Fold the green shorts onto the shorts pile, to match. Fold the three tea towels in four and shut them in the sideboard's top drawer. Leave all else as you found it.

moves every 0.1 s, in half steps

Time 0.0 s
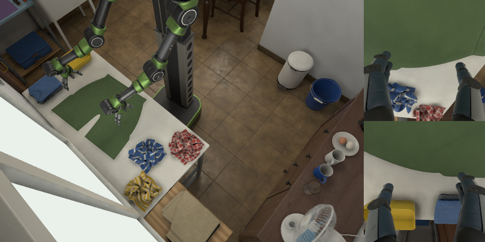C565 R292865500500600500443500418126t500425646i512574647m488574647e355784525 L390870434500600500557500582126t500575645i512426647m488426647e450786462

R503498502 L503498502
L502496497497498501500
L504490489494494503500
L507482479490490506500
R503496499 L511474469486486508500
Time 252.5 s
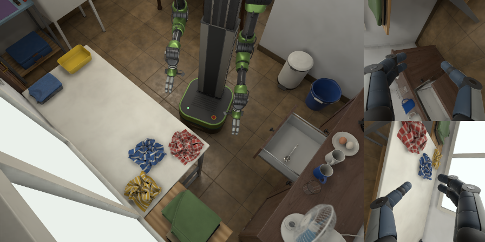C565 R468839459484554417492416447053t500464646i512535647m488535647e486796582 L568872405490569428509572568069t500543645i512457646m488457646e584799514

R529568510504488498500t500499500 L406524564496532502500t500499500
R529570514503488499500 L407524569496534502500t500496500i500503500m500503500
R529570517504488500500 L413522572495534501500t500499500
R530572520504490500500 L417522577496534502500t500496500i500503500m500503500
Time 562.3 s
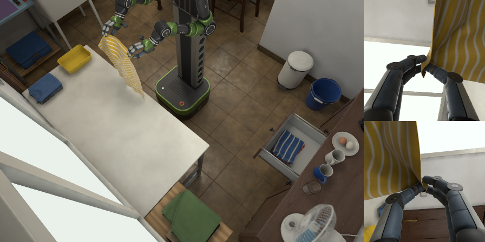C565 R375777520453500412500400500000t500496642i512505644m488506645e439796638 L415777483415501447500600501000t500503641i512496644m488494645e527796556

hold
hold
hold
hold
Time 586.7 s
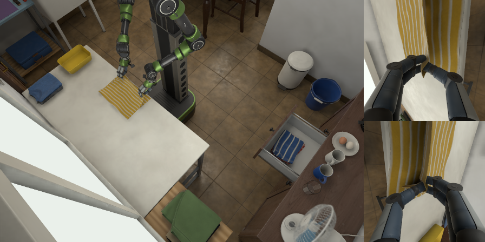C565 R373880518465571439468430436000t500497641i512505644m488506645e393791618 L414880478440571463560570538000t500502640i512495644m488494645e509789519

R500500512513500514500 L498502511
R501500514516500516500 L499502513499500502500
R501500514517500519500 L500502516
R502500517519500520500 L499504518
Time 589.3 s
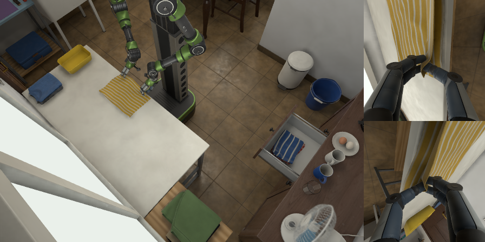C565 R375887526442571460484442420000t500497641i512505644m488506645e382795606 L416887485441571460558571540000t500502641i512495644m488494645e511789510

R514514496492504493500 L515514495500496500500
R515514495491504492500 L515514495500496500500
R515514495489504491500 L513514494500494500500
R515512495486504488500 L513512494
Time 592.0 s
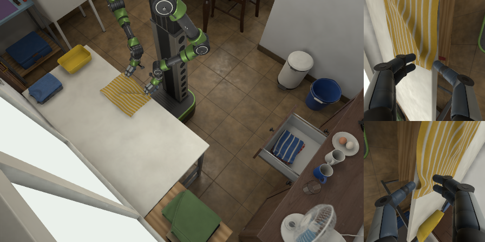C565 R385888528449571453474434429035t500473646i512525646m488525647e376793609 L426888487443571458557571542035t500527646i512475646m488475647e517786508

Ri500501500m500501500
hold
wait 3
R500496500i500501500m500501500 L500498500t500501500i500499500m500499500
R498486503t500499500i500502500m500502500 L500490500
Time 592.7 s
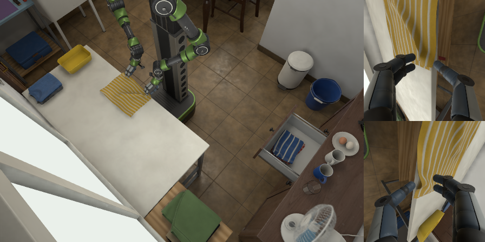C565 R385887528449572453474434429036t500473646i512526647m488526647e376793609 L426887487443571458557571542036t500527646i512474646m488474647e518786507

R496470507t500496500i500504500m500504500 L501478503t500503500i500497500m500497500
R492452514t500496500i500504500m500504500 L499458506
R487440518502500501500 L497446510t500504500i500496500m500496500
R477454528511498504500t500497500i500503500m500503500 L500452512501498498500
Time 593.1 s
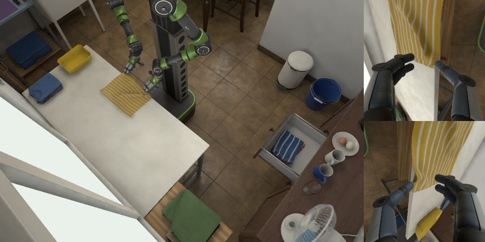C565 R384881530449572453474435429043t500469646i512530647m488530647e374792613 L425882488443571458557571542042t500530646i512471647m488471647e520784505

R468476535523496508500t500497500i500503500m500503500 L505468512502494497500t500503500i500496500m500496500
R463494536532492509500 L503486515506486497500
R462502534535488507500t500498500i500502500m500502500 L500498521509480496500t500502500
R463504527535486504500 L492506526515476497500
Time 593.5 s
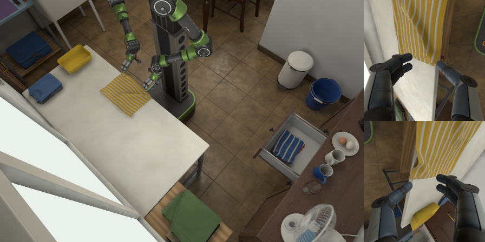C565 R378878536448576462479445419049t500466646i512532647m488532647e377791617 L426878490447573456555568548048t500533646i512468646m488468647e521784501

R466506522535486499500t500498500i500502500m500502500 L485508530518474497500t500502500i500498500m500498500
R468508516533486496500 L479510536522472499500
R471508511532486493500t500498500i500502500m500502500 L474510541523470497500t500502500i500498500m500498500
R472508505528486491500 L472510544524470498500
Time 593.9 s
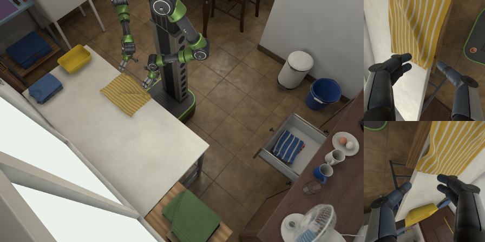C565 R373879539452583473486462408052t500465646i512534647m488534647e384792616 L423880496455578457547562563052t500535646i512466646m488466647e516786498

R474506501525486489500 L470508545525470496500
R474508497524486486500i500501500m500501500 L469508547525470496500t500501500i500499500m500499500
R474508497522486485500t500499500i500501500m500501500 L468508548524472495500t500501500i500498500
R474506492521488484500 L466508552525472493500m500499500
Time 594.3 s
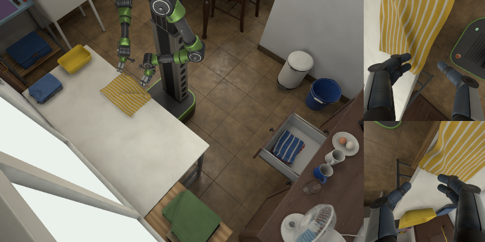C565 R369881539460590482492477403054t500464646i512535647m488535647e390794612 L418882504464585461535551579054t500536645i512465646m488465647e509790497

R473504491519488483500t500499500i500502500m500502500 L463506553525472493500t500501500m500498500
R471504490518490480500t500499500 L462504554526472494500t500501500
R468502491516490479500t500499500 L462502554526472492500t500501500i500499500
R465500489515490478500t500499500 L460500558526472492500t500501500
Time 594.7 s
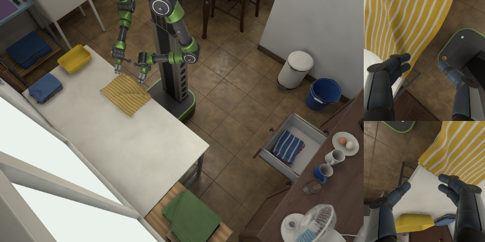C565 R364882538472595490496488401056t500463646i512536646m488536647e395796605 L412883513473591469523537590056t500537645i512464646m488464646e501793498

R463500488512490479500t500499500i500501500m500501500 L461498560527472490500t500501500i500499500m500499500
R459496488512490479500 L460496562527474490500t500501500
R458496489510490478500t500499500i500501500m500501500 L458494561527474490500t500501500i500499500m500499500
R455492490510490478500 L457490563528474488500t500501500
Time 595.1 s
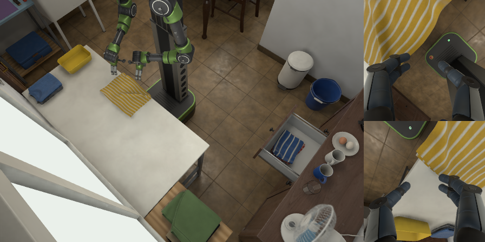C565 R358882536485599495501495400057t500462646i512537646m488537647e396797597 L406882523483596479510522597057t500538645i512463646m488463646e493796499

R452490491508490477500 L457488563526476487500
R451488493507492479500 L458486561526478487500
R452488495506492481500t500499500i500501500m500501500 L461486556523480488500t500501500i500499500m500499500
R460490498504494484500 L469486547519484490500
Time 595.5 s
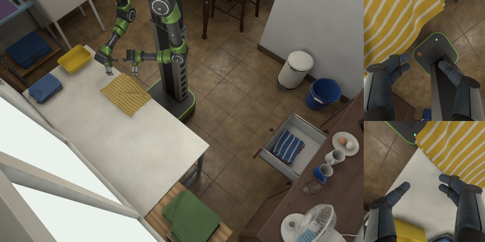C565 R350880535498600499506499400058t500462646i512537646m488537647e394799588 L398880533492599492498508600058t500538645i512463646m488463646e483798501

R469490498503496488500 L477488535514488492500
L487492523
R493496500 L496496511504496498500
R499498502 L500498504
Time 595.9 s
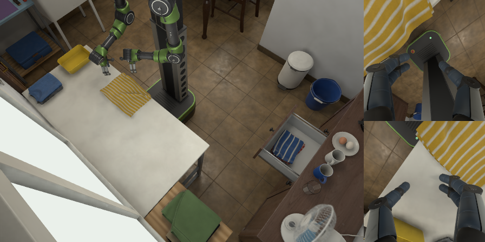C565 R346879534504600500508500400059t500461646i512538646m488538647e392799584 L395879538496600498492502600059t500539645i512463646m488462646e479798502

hold
hold
hold
B501499506
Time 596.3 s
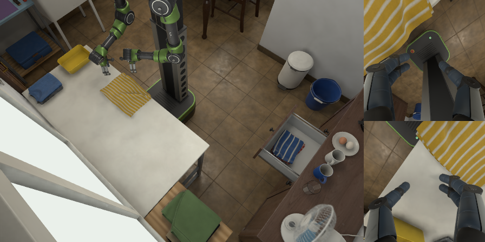C565 R346879534503600500508500400059t500461646i512538646m488538647e392799584 L395879538496600498492502600059t500539645i512463646m488462646e479798502

B502497516
B504494529
B505492540
L500500500 B507491550
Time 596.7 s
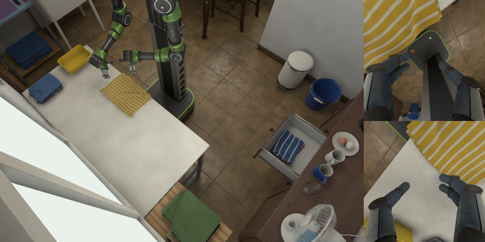C565 R345879525503600501517500402059t500461646i512538646m488538647e388799581 L394879534496600498482502598059t500539645i512463646m488462646e481798505

B508489558
B509488566
B510487572
B510486576
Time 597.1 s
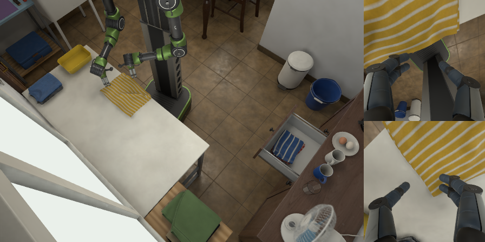C565 R347879507503600501537500407059t500461646i512538646m488538647e378799570 L393879525497600497463502593059t500539645i512463646m488462646e484798514

B510485577
B511486578
B511486576
B510487573
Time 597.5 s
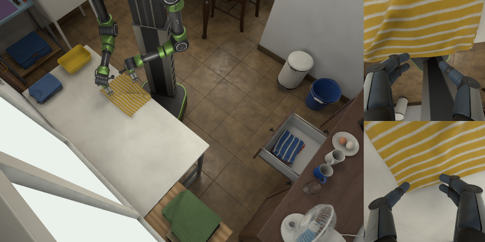C565 R353879486503600502557500418059t500461646i512538646m488538647e369799555 L394879515498600496442502582059t500539645i512463646m488462646e485798525

B509487567
B508489560
B507490552
B506492542
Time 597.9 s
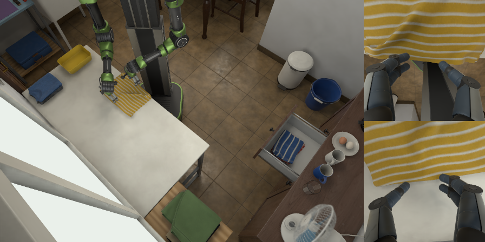C565 R361879472502600503571500429059t500461646i512538646m488538647e365799542 L396879507498600496429502571059t500539645i512463646m488462646e484798534

B504494531
B502497519
B501499508
hold
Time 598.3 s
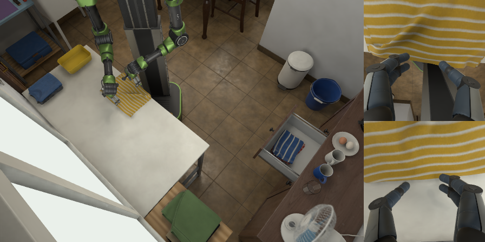C565 R364879469502600503574500433059t500461646i512538646m488538647e364799537 L397879505499600496426502567059t500539645i512463646m488462646e483798537

hold
hold
hold
hold
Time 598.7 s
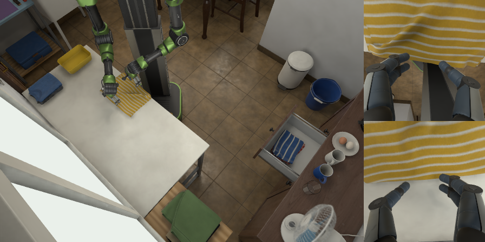C565 R364879469502600503574500433059t500461646i512538646m488538647e364799537 L398879505498600496426502567059t500539645i512463646m488462646e483798537

R501502503 L499502502
R501506503 L499506502
R500512504 L499512502
R499516506 L497516501
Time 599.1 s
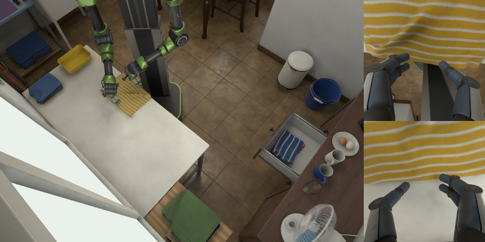C565 R364880469502600502574500433059t500461646i512538646m488538647e364799537 L397880505499600496426502567059t500539645i512463646m488462646e483798537

R499520509 L495520501
R499522509500502500500 L493522500500502500500
R499524509 L495524501
R498524508 L495524501
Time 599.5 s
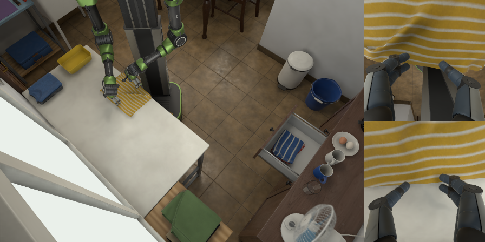C565 R364884470502600503574500432059t500461646i512538646m488538647e364799537 L396884505499600496426502568059t500539645i512463646m488462646e481799536

R499524506 L495526501
R500524507 L495526501
R500524507 L495524501499502502500
R500522507 L495520501
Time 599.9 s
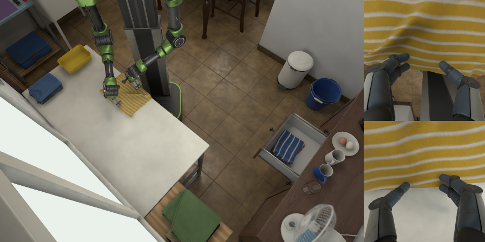C565 R363889471502600503574500432059t500461646i512538646m488538647e364799536 L395888505498600496427502568059t500539645i512463646m488462646e479799534

R499516506 L496516500
R500512504500502500500 L497512501
R500508504
hold
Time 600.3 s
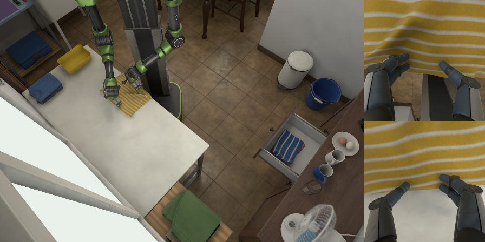C565 R363891472502600503573500432059t500461646i512538646m488538647e364799536 L395890505498600496427501568059t500539645i512463646m488462646e477799534

R501500503 L499500502
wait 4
R501498503 L502500504
hold
hold
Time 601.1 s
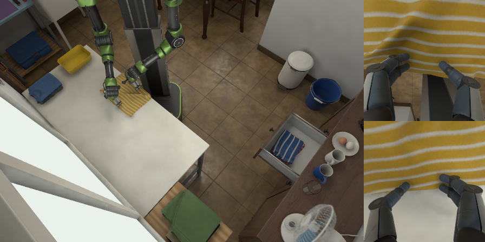C565 R363891472502600503573500432059t500461646i512538646m488538647e364799536 L395891505498600496427501568059t500539645i512463646m488462646e477799534

L501498503
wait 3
R501500503
R501502503 L500504500
R501504503 L500506500
R501504503 L500508500
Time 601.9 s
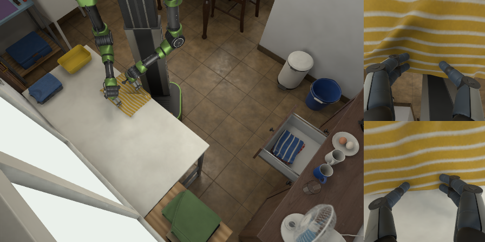C565 R363891472502600503573500432059t500461646i512538646m488538647e364799536 L395891505498600496427501568059t500539645i512463646m488462646e477799533

R502504501 L501508503
R502506501 L501508503
hold
R501504503
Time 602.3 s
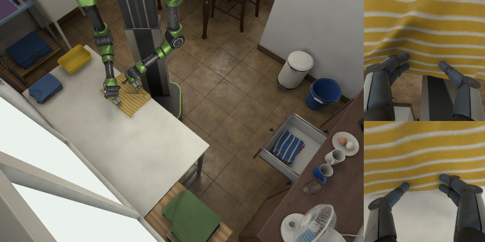C565 R363891472502600502573500432060t500461646i512538646m488537646e364799535 L394891505498600496427501568059t500538645i512463646m488462646e477799533

hold
Rm500502501 Lm500500501
L503504502t500502500
hold
hold
L502506501t500501501m500500501
Rm500503501
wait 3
Rt500503500i500498500m500499500 Lt500497499i500502500m500502500
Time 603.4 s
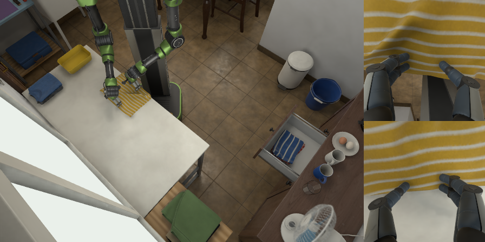C565 R363891472502600502573500432060t500461646i512538646m488537646e364799536 L394891505498600496427502568060t500539646i512463646m488462647e477799533

Rt500508499i500494500m500494500 L503506502t500492499i500506500m500506500
Rt500513498i500490499m500490499 L503504502t500488498i500509499m500510499
Rt500512498i500491499m500490499 Lt500489498i500509499m500510499
Rt500509499i500491499m500490499 L501504503t500491498i500508499m500510499
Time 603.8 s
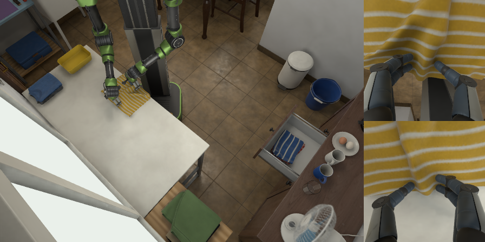C565 R364892472502600502573500432039t500473644i512529646m488529645e364799536 L395892505498600495427502568040t500528644i512471646m488470645e477799533

R500504504 L501506503t500495500
Rt500502500 Lt500499501m500504501
Rt500500501m500498501
R499504502t500499501i500500501 Li500500501
Rt500498501m500500501 Lt500501501m500501501
Lm500500501
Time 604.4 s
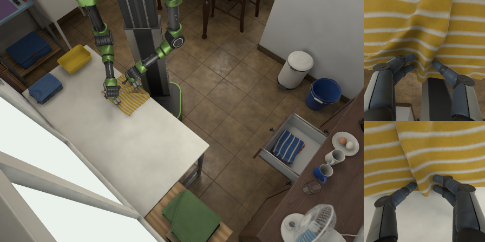C565 R364892472502600502573500432032t500475644i512525646m488524645e364799535 L395892505498600495427502568035t500526645i512474646m488474645e477799533

R498506503
Rt500498501m500501501 Lt500502500i500499500
Rt500496501i500504501m500504501 Lt500504500i500497500m500498501
R498504503t500493501i500506501m500507501 Lt500507500i500494500m500495501
Rt500492501i500507501m500508501 Lt500506501
Rt500492501i500507500m500508501 Lt500505501m500494502
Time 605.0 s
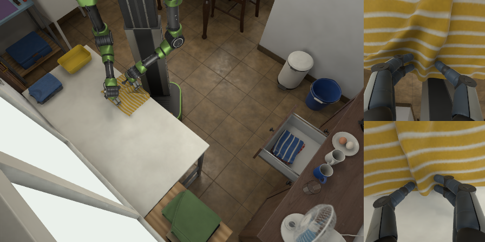C565 R363892472502600502573500432039t500471645i512528646m488528646e364799535 L394892505498600495427502568042t500531645i512470646m488473645e477799533

Rt500494501i500507500m500507501 Lt500504501m500493502
Rt500495501m500506501 Lt500504501
Rt500495501i500504501 Lm500493501
R501506503t500502500i500499500m500500501 Lt500498500i500501500m500500501
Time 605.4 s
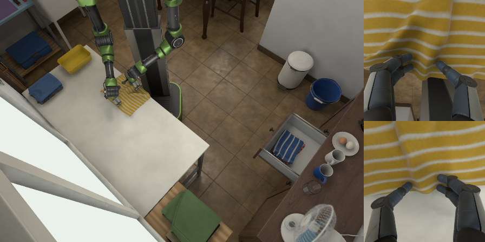C565 R363891472502600502573500432049t500466645i512534646m488532646e364799535 L394891505498600496427501568046t500533646i512469646m488470646e477799533

Rt500509498i500493499m500494499 Lt500494499i500504500m500504500
Rt500516496i500487498m500488498 Lt500490498i500507499m500507499
Rt500518495i500486497m500486497 Lt500490498m500508499
Rt500515496i500487498m500487498 Lt500490498i500508499m500509499
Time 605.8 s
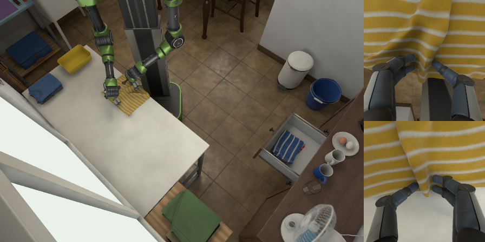C565 R363892472502600502573500432021t500483641i512521644m488521644e364799535 L394892505498600495427502568031t500523644i512475645m488476645e477799533

Rt500506499i500493499m500493500 Lt500494499m500506500
Rt500500502i500497501m500498501 Lt500498500i500503500
R501502503t500497503i500500502m500500502 Lt500501501m500501501
R501504503t500497503i500501502m500502502 L502506504i500499501m500500502
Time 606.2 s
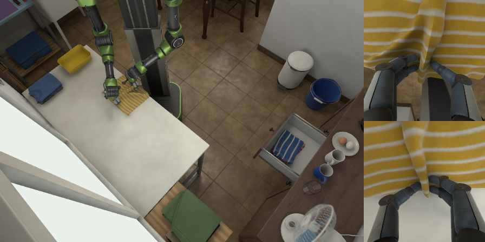C565 R363892472502600502573500432014t500485643i512517645m488516644e364799535 L394892505498600495427502568024t500520644i512479645m488480644e477799533

Rt500497502 Lt500502501
Ri500502501m500502502 Lt500502501i500499501m500499502
hold
Rt500496502m500503502 L502506504t500502501
Rt500493502i500506502m500506502 Lt500503501i500498501m500497502
R500504504t500490502i500509502m500510502 Lt500505501i500496501m500495502
Rt500489502m500510502 L502506504t500505501m500494502
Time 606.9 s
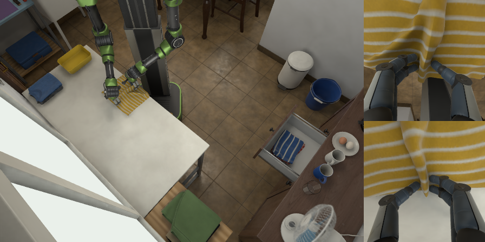C565 R364892472502600502573500432019t500481644i512519646m488517645e364799535 L394892505498600495427502568027t500523645i512477646m488480645e477799533

Rt500490502i500509501m500510502 L503506502t500505500i500496500m500493501
Rt500491502i500508501m500509502 L503506502t500505501m500492502
Rt500492501i500507501m500509502 Li500497500m500492502
R499506502 Lt500504501i500497500m500492502
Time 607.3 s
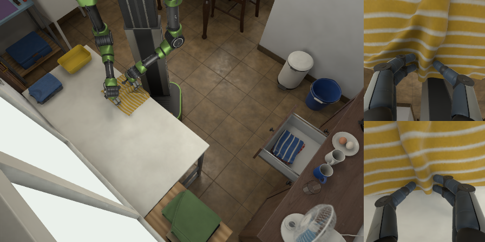C565 R363892472502600502573500432035t500473645i512526646m488525646e364799535 L394892505498600495427501568034t500527645i512474646m488477646e477799533

R499504502t500501500i500499500m500500501 Lt500499500i500501500m500499501
Rt500509498i500494499m500495499 L503506502t500493498i500506499m500504500
Rt500517495i500488497m500489497 Lt500487496i500511497m500509498
R501506503t500521493i500484496m500484496 Lt500486496i500512497m500511498
